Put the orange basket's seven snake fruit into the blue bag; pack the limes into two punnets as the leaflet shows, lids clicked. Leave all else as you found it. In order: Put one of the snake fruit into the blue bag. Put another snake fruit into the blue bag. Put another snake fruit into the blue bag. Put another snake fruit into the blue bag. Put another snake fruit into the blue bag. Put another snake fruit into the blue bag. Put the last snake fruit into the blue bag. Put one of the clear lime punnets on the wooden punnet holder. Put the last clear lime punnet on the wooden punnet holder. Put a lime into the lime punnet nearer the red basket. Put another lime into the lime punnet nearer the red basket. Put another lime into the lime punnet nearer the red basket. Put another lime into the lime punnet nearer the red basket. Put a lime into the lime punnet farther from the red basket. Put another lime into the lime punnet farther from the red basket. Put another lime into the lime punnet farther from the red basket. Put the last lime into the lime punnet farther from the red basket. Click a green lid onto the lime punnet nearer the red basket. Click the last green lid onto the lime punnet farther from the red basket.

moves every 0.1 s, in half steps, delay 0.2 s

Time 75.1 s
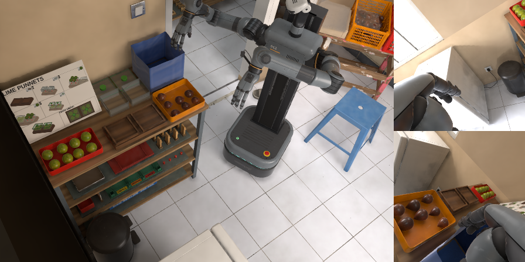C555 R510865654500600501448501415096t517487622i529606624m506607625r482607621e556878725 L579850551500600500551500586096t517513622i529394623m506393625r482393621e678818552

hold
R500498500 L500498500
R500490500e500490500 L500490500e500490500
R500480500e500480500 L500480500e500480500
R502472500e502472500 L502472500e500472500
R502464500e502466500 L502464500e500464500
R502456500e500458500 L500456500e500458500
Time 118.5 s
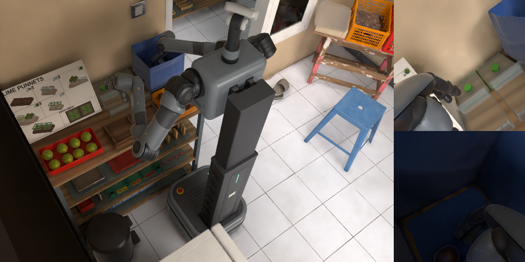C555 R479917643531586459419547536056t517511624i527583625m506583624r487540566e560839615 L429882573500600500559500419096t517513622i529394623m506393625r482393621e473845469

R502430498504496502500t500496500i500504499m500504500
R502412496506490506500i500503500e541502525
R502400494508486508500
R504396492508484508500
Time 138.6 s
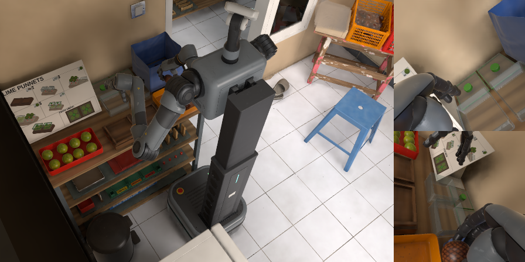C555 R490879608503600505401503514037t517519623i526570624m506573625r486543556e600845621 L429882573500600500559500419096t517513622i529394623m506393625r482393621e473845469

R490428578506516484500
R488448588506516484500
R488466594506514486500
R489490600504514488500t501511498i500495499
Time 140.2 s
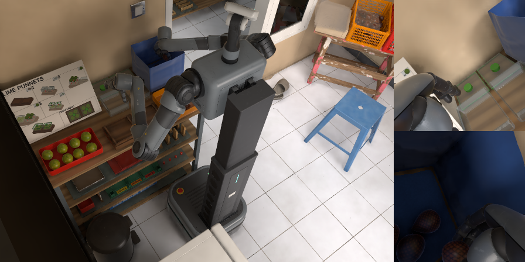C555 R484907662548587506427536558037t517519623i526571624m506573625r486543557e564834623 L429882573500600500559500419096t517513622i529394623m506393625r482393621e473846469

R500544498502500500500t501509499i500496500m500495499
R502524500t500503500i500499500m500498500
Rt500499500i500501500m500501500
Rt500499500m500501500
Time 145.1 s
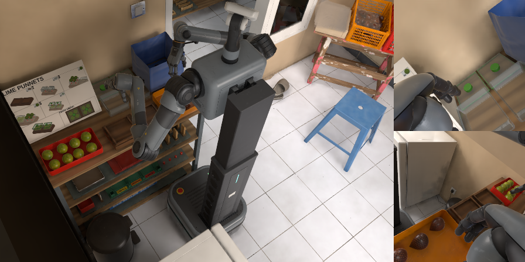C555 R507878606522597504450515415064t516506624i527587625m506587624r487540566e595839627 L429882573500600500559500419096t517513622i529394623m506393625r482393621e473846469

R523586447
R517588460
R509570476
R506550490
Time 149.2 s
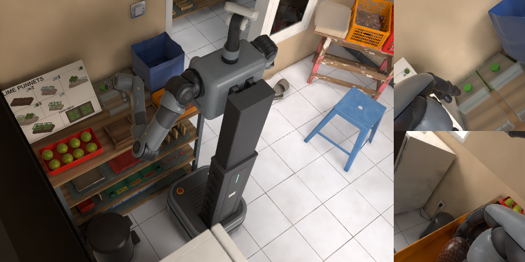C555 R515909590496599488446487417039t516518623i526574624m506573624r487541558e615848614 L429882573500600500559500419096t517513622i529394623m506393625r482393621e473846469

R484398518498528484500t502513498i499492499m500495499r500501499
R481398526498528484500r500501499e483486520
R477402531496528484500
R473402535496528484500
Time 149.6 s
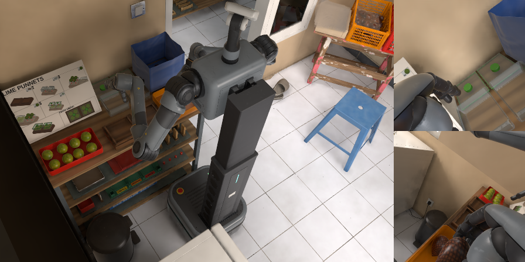C555 R513886593504599486428493431038t517518623i526574625m506572624r486542557e614844618 L429882573500600500559500419096t517513622i529394623m506393625r482393621e473845469

R467406541496530484500
R463410547496530486500t501511499i500493499m500496499
R457418555496528486500t501508499i500494499m500497499
R454426561498528484500
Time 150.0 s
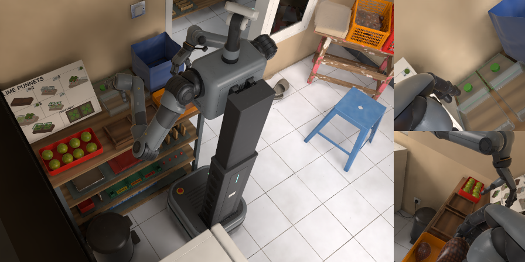C555 R506865601512597481414500449038t517518623i526574625m506572624r486543556e606839626 L429882573500600500559500419096t517513622i529394623m506393625r482393621e473845469

R448438567498530484500t501509499
R440454574498530486500
R436482578498528486500
R434510576498528486500t501511498i500493499
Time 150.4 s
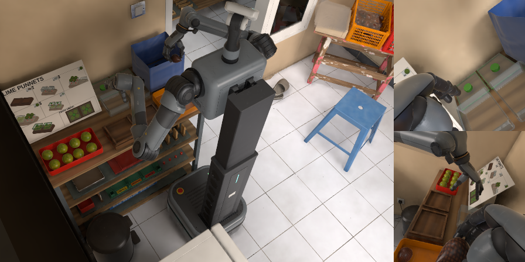C555 R496850615518595475405510469039t516518623i526574625m506572624r486543556e592831633 L429882573500600500559500419096t517513622i529394623m506393625r482393621e473845469

R438542568498530486500t501513498m500496499
R443568555498530486500i500492499
R455588541498530486500m500495499
R463598531498530486500
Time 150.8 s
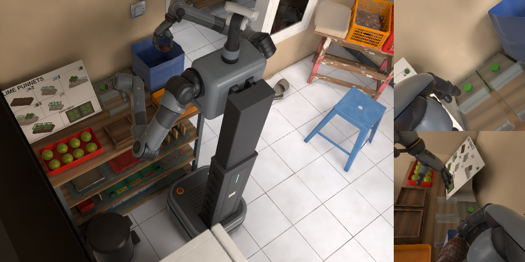C555 R482854631523592467403521490038t516518623i526574625m506572624r486543556e578827634 L429882573500600500559500419096t517513622i529394623m506393625r482393621e473845469

R471604521500530486500
R476606513500528486500
R480610506500528486500
R482612502500530486500
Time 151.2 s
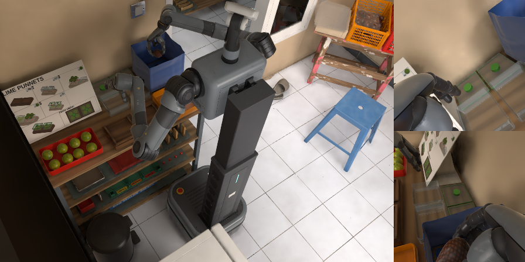C555 R474875636526588459406533511038t516518623i526574625m506572624r486543556e570830629 L429882573500600500559500419096t517513622i529394623m506393625r482393621e473845469

R486610500498530486500
R490610498498528488500
R494602496500520490500
R496590496502512494500
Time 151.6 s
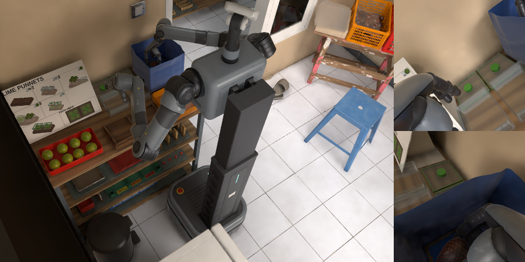C555 R470898637526583451415544529038t516518623i526574625m506572624r486543556e560833621 L429882573500600500559500419096t517513622i529394623m506393625r482393621e473845469

R498566498
R502546500t501510499i500494499m500496499
R502522500t500503500i500498500m500499500
R502508500t500499500i500501500m500501500
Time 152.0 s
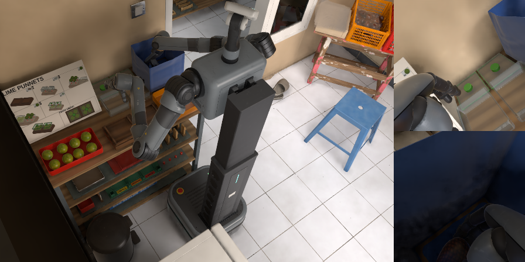C555 R469915636526582449420548536038t516518623i526574625m506572624r486543556e550831614 L429882573500600500559500419096t517513622i529394623m506393625r482393621e473845469

Rt500499500
Rt500499500i500502500m500502500
Rt500498500i500502500m500502500
Rt501495500i501507500m500507500r500499502
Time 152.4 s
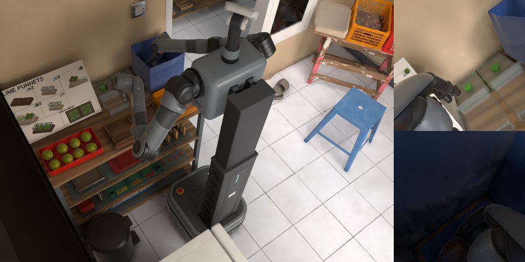C555 R469917636526582449419547536042t516516624i526575625m506574624r486543556e550831613 L429882573500600500559500419096t517513622i529394623m506393625r482393621e473845469

Rt501494500i501508500m500509500r500499505
Rt501496500i501505500m500507500r500497506
Rm500503500r500498507
Rr500499505
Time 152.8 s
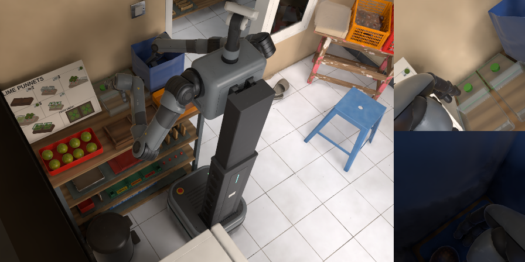C555 R469917636526582449419547536054t516511624i527583625m506582624r487542559e550831613 L429882573500600500559500419096t517513622i529394623m506393625r482393621e473845469

Rr500500504
hold
hold
R500480500
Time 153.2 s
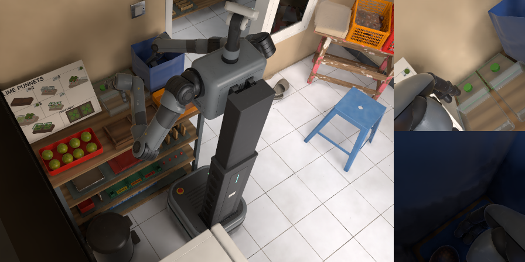C555 R469917636526582449419547536056t517510624i527583625m506583624r487540566e550831613 L429882573500600500559500419096t517513622i529394623m506393625r482393621e473845469

R500456500t500497500i500503500m500503500
R502430500t500496500i500504500m500504500
R502412498e547500539
R504400494
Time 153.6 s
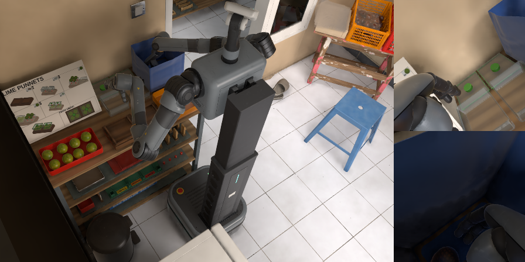C555 R469911636525583450419547536059t517509624i527585625m506584624r487540566e557833618 L429882573500600500559500419096t517513622i529394623m506393625r482393621e473845469

R504394492
R506394488
R508396482
R513398476
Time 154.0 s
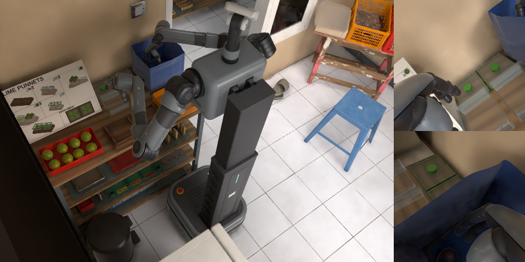C555 R470888635525583450419546537064t517507624i527587625m506587624r487540566e565832625 L429882573500600500559500419096t517513622i529394623m506393625r482393621e473845469

R519400470500500500500
R525406457508502502500
R533416443514506502500e536498515
R540436429516508504500
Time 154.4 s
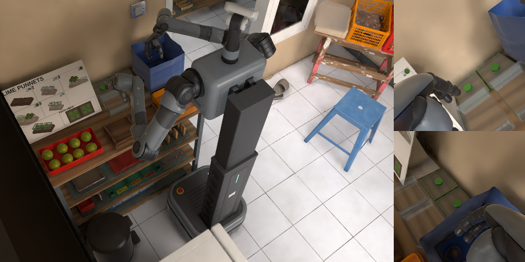C555 R473866629524584451419545538064t517507624i527587625m506587624r487540566e572831629 L429882573500600500559500419096t517513622i529394623m506393625r482393621e473845469

R546458417516508504500
R550488409516508504500
R552514409516508504500
R550538413516508504500
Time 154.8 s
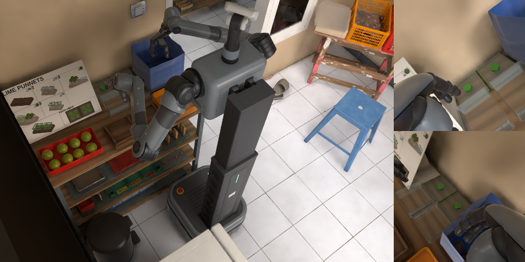C555 R482854614517591461421536549064t517507624i527587625m506587624r487540566e581834629 L429882573500600500559500419096t517513622i529394623m506393625r482393621e473845469

R546552419516508504500
R544566425516508504500
R540574431518508506500
R536580437518508506500
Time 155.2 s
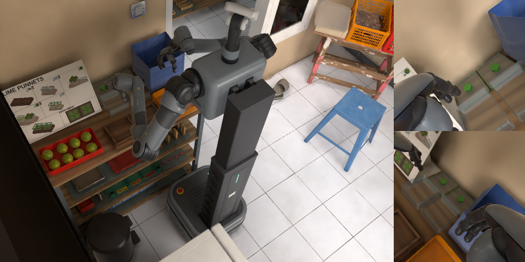C555 R493863595511595472423526558064t517507624i527587625m506587624r487540566e589842624 L429882573500600500559500419096t517513622i529394623m506393625r482393621e473845469

R533586443516508506500e523524473
R529592451516508506500e517522474
R525596459518508506500e513524470
R519594470518510506500e509524470
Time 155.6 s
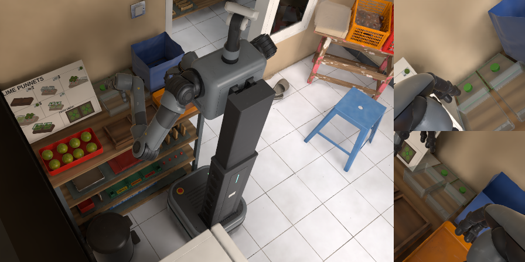C555 R501881582505599485426514566064t517507624i527587625m506587624r487540566e595848618 L429882573500600500559500419096t517513622i529394623m506393625r482393621e473845469

R513588476514508504500e505520470
R510572486512506504500e501516478
R504550494508504504500
R502526500
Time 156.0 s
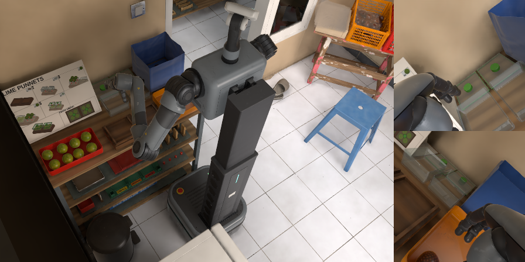C555 R504901576501600497431503572064t517507624i527587625m506587624r487540566e596852612 L429882573500600500559500419096t517513622i529394623m506393625r482393621e473845469

hold
hold
hold
R492500502504498504500
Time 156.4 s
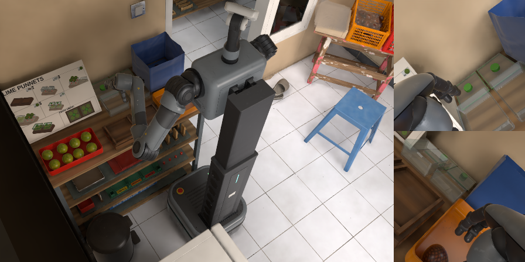C555 R504906576500600499431500573064t517507624i527587625m506587624r487540566e596853611 L429882573500600500559500419096t517513622i529394623m506393625r482393621e473846469

R482502504510496508500
R472506509514492514500
R466510511516490518500
R470518511514490516500
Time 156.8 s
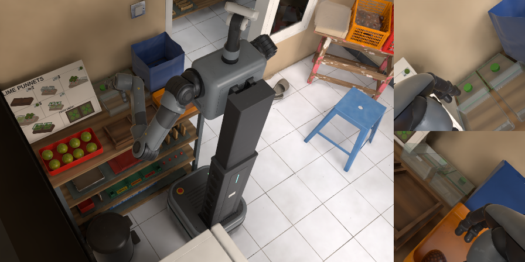C555 R501906577494600506429491570064t517507624i527587625m506587624r487540566e594853611 L429882573500600500559500419096t517513622i529394623m506393625r482393621e473846469

R476526509510492512500
R488528504
R496522502502500502500e494500498
R498516512e496494506
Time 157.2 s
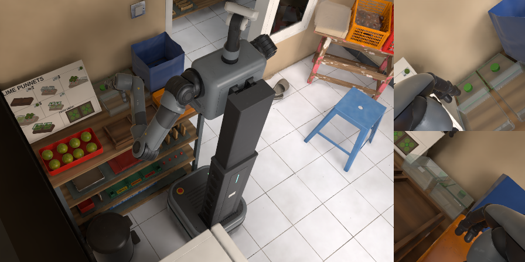C555 R495911579485598513427480565064t516506623i527587625m506587624r487540566e592853611 L429882573500600500559500419096t517513622i529394623m506393625r482393621e473846469

R497508524
R495506532
R493506534
R495506534t500502500
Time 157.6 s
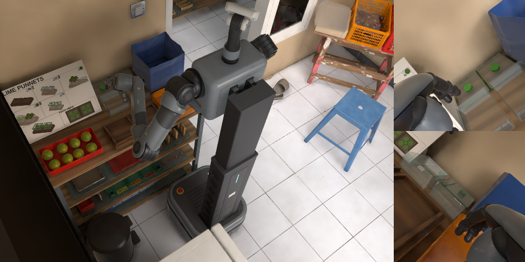C555 R494912582485598513427480565065t517505623i527587625m506587624r487540566e591851613 L429882573500600500559500419096t517513622i529394623m506393625r482393621e473845469

R497506530
R498492518
R502478508500500500500t499502500
R510474496494496492500e506488516
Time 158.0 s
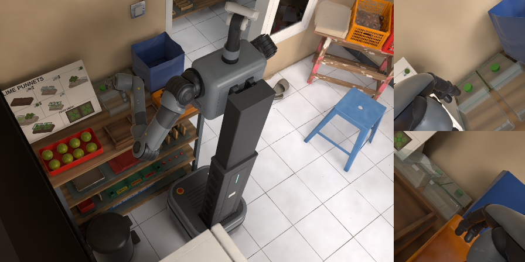C555 R493911587485598513427480565064t517506623i527587625m506587624r487540566e592850615 L429882573500600500559500419096t517513622i529394623m506393625r482393621e473845469

R522482489488494484500e506486518
R526488485484494480500t500499500e508490516
R528492485481494476500e506492512
R526494485481494478500e504490510
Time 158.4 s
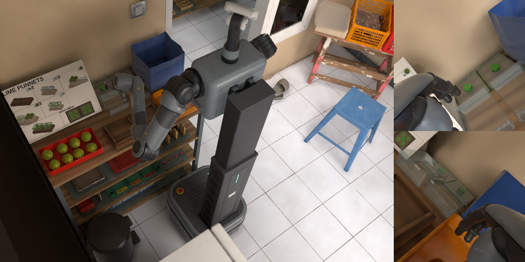C555 R497907585494600505423493564063t517507623i527587625m506587624r487540566e594848618 L429882573500600500559500419096t517513622i529394623m506393625r482393621e473846469

R522494485484494480500
R518496490488496484500
R512498494492498490500
R506498496
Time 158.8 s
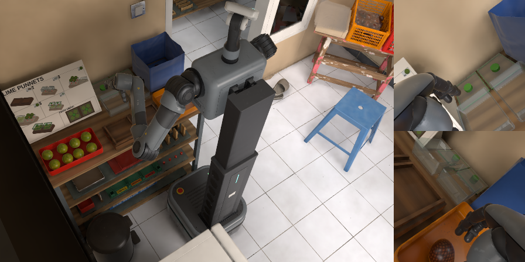C555 R502906582509599493421511560064t517506623i527587625m506587624r487540566e595846620 L429882573500600500559500419096t517513622i529394623m506393625r482393621e473845469

hold
hold
R486512504500506500500
R476526511500514500500
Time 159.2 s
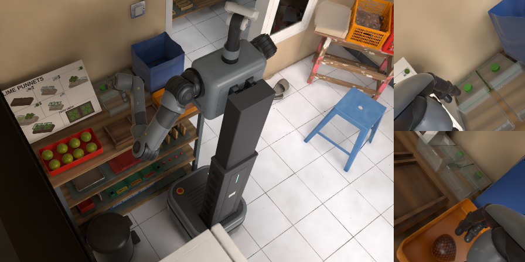C555 R503906582511599491421514560064t517506623i527587625m506587624r487540566e595846620 L429882573500600500559500419096t517513622i529394623m506393625r482393621e473845469

R476544511500514500500
R480558506500510500500
R490554502500506500500e488512486
R498540502e494506494
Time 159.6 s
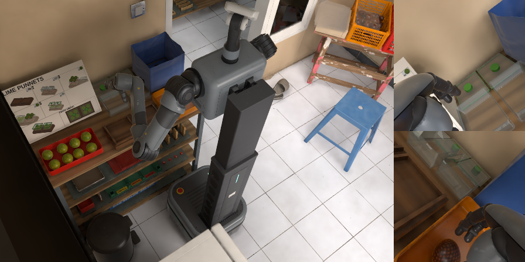C555 R498915584511599490427515567064t517506623i527587625m506587624r487540566e591849616 L429882573500600500559500419096t517513622i529394623m506393625r482393621e473845469

R502520502
hold
hold
R500500500t500504500i500499499m500497500
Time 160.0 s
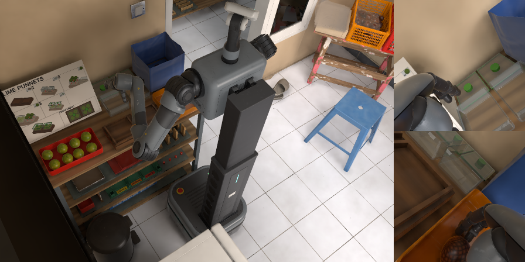C555 R498921584510599490427514567064t517506623i527587625m506587624r487540566e590850615 L429882573500600500559500419096t517513622i529394623m506393625r482393621e473846469

Rt500509500i499493499m500492500
Rt500513500i499489500m500488500
Rt500512500i499487500m500488500
Rt500510500i499488500m500488500
Rt501500500i500500499m500500499
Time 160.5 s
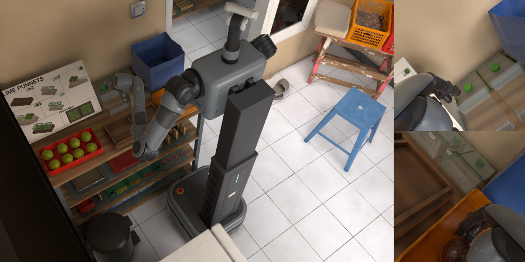C555 R498921584510599490427514567046t517516623i526579625m506578625r487540566e590850615 L429882573500600500559500419096t517513622i529394623m506393625r482393621e473846469

Rt501507499i500500499m500500499r500500498
Rt501513498i500499499m500498498r500500497
Ri500496500m500496499
Rt501513498i499492500m500492499r500500497
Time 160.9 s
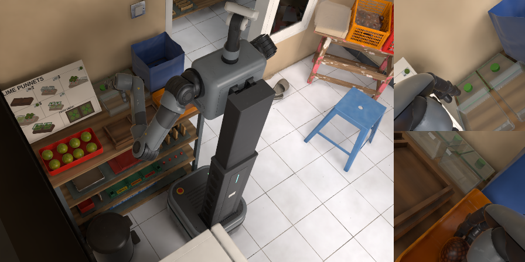C555 R498921584510599490427514567044t517517624i526577624m506576624r487540565e590850615 L429882573500600500559500419096t517513622i529394623m506393625r482393621e473846469

Rt501512498r500500497
Ri499492499
Rm500493498r500500497
R500496500
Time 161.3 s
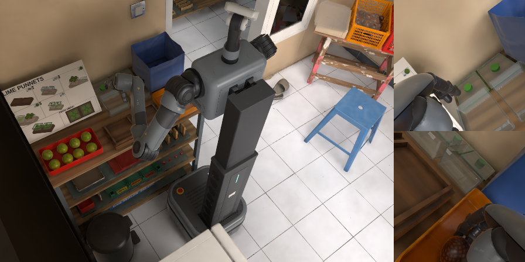C555 R498921584510599490427514567041t517518623i526576625m506575625r487540562e590850615 L429882573500600500559500419096t517513622i529394623m506393625r482393621e473846469

R500480500
R500458500t501513498r500501498
R496432504498500500500
R494412510496500498500e497478526
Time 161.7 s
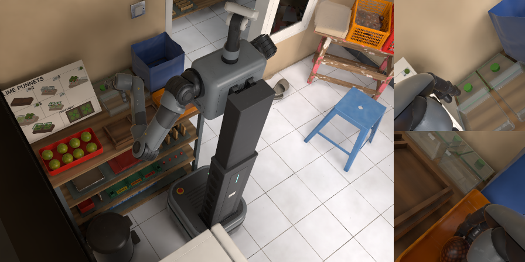C555 R498918584510599490427514567041t517518623i526576625m506574624r487540559e590849616 L429882573500600500559500419096t517513622i529394623m506393625r482393621e473846469

R491402520496500498500r500501499e493472532
R485400530494498498500e489472530
R479404541494498496500e487470530
R475408549494500496500e483468530
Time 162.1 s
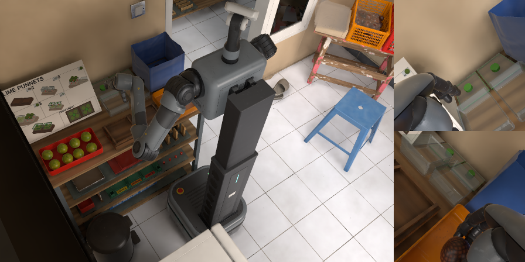C555 R497899587511599488427516567041t517518623i526576625m506574624r487542557e590844622 L429882573500600500559500419096t517513622i529394623m506393625r482393621e473846469

R473414557494500496500e483466528
R472420563494498498500e483464528
R466426571494498498500
R464436575494500498500
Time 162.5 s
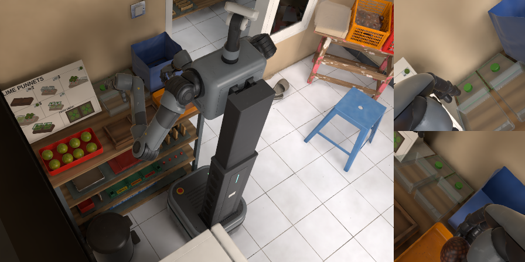C555 R491879599513598483427521565041t517518623i526576625m506574624r487542557e586837628 L429882573500600500559500419096t517513622i529394623m506393625r482393621e473845469

R462446583496500498500
R460458587496500498500
R458474591494500498500
R458494593494500498500
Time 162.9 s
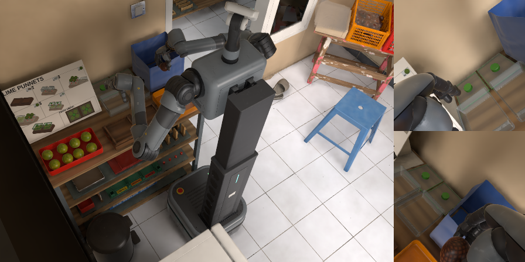C555 R483866616515597479427525564041t517518623i526576625m506574624r487542557e581829633 L429882573500600500559500419096t517513622i529394623m506393625r482393621e473845469

R460524589496498500500
R464550581496500500500e474488499
R472572565496500500500
R479586551496500500500
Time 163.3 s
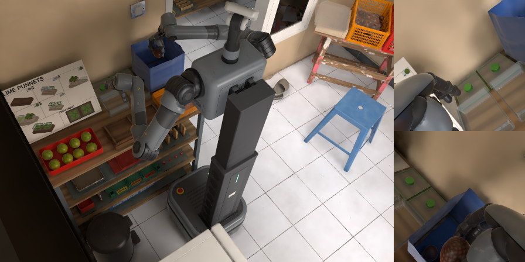C555 R474868635517595475427530562041t517518623i526576625m506574624r487542557e574825634 L429882573500600500559500419096t517513622i529394623m506393625r482393621e473845469

R485598534496500500500
R491604526496500498500
R494608516496500498500
R496608508498500500500
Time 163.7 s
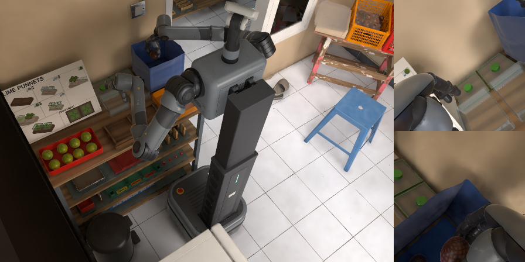C555 R469887645519594470427534560041t517518623i526576625m506574624r487542557e567828629 L429882573500600500559500419096t517513622i529394623m506393625r482393621e473845469

R500598504498500500500
R502586500
R502564498
R502544498t500510499i500496500m500496499r500501499
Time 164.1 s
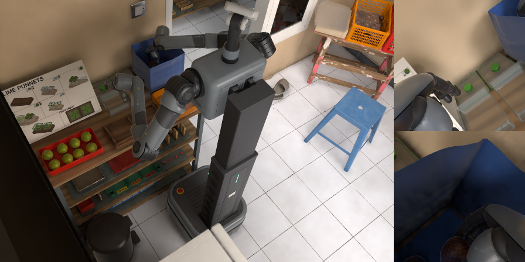C555 R469909647520592467428537559041t517518623i526576625m506574624r487542557e560832621 L429882573500600500559500419096t517513622i529394623m506393625r482393621e473845469

R502522500t500503500i500499500m500498500r500501500
Rt500499500i500501500m500501500r500499500
Rt500499500i500501500m500501500r500499501
Rt500499500i500502500m500502500
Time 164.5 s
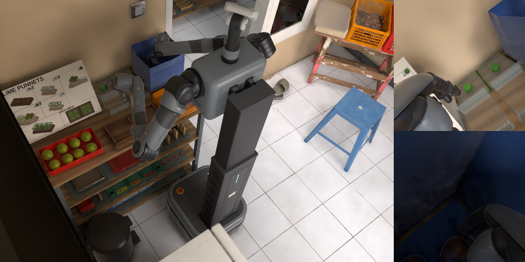C555 R469917647520592468428536559042t516517624i526576625m506575625r486543557e557833619 L429882573500600500559500419096t517513622i529394623m506393625r482393621e473845469

Rt500498500i500502500m500502500
Rt501495500i501505500m500506500r500500501
Rt501495500i500505500m500506500r500499505
Ri500503500r500499505
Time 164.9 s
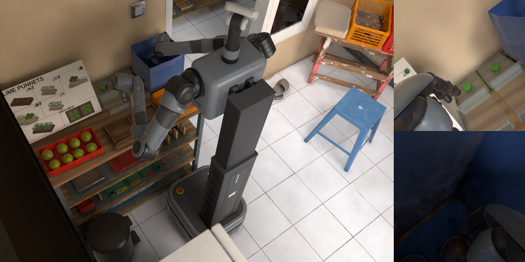C555 R469917647520593468428536559047t516515624i526579625m506578625r487542558e557833619 L429882573500600500559500419096t517513622i529394623m506393625r482393621e473845469

Rr500499506
Rr500500505
hold
Rr500500502
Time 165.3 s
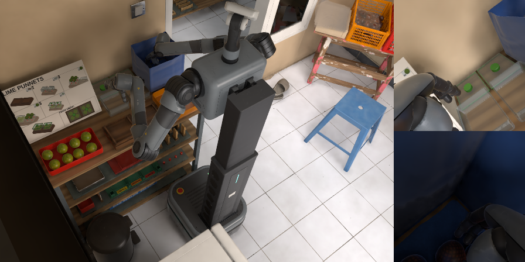C555 R469917647520593468428536559056t517511624i527583625m506583625r487540564e557833619 L429882573500600500559500419096t517513622i529394623m506393625r482393621e473845469

hold
hold
R500480500
R500456498500498500500t500497500i500503500m500503500e523490527
R500434498500488502500t500496500i500504500m500504500
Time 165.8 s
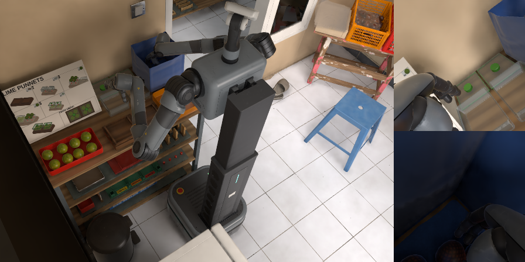C555 R469916647520593468428536559056t517510624i527583625m506583625r487540566e558833619 L429882573500600500559500419096t517513622i529394623m506393625r482393621e473845469

R502416498500476506500
R506406496500470508500
R510408492500466508500
R514408488500462508500
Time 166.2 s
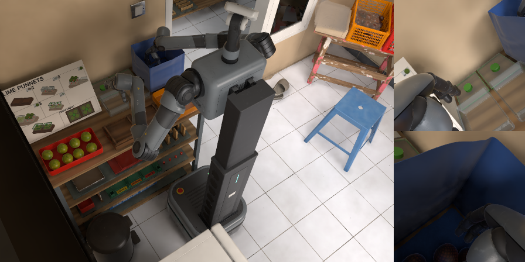C555 R469901647521594471420533550063t517507624i527586625m506587625r487540566e567830628 L429882573500600500559500419096t517513622i529394623m506393625r482393621e473846469

R518410484500462508500e541470533
R527412477500464510500
R535418471500464510500
R547430463500462508500
